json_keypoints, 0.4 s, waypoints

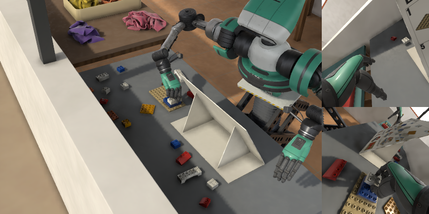R 371 -288 43, 2 6 -100, 23 97 6, 12, tips 13 31 123, 15 70 124, 7 45 63, -10 43 56, -22 42 51. L 472 364 149, 0 1 -100, -100 0 0, 96, tips 15 12 123, 21 -106 124, 4 -106 125, -13 -107 122, -28 -104 102. Base. Camera 1455 724 1189, -54 -56 -63, -72 70 0
{"right": {"points": [368.1, -295.5, 162.7, 367.4, -303.9, 42.0, 374.7, -273.0, 44.0], "thumb": [13.2, 30.9, 123.1], "index": [14.8, 70.3, 124.5], "middle": [6.8, 45.1, 62.8], "ring": [-10.2, 42.7, 56.0], "little": [-21.9, 41.6, 51.0]}, "left": {"points": [471.6, 363.4, 268.6, 413.9, 364.1, 148.5, 529.9, 364.1, 148.8], "thumb": [15.1, 12.0, 123.1], "index": [21.1, -105.6, 124.2], "middle": [4.0, -106.2, 125.3], "ring": [-12.5, -106.9, 121.5], "little": [-28.1, -104.4, 102.2]}, "base": [0.0, 0.0, 0.000]}

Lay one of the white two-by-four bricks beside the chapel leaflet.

{"right": {"points": [370.0, -293.3, 161.4, 370.5, -296.0, 41.0, 375.1, -276.6, 42.3], "thumb": [20.0, 69.9, 103.1], "index": [22.9, 25.5, 102.4], "middle": [6.8, 44.9, 63.2], "ring": [-10.6, 42.1, 55.8], "little": [-21.5, 41.6, 50.9]}, "left": {"points": [472.2, 363.2, 268.2, 414.4, 363.9, 148.2, 530.4, 364.0, 148.3]}}
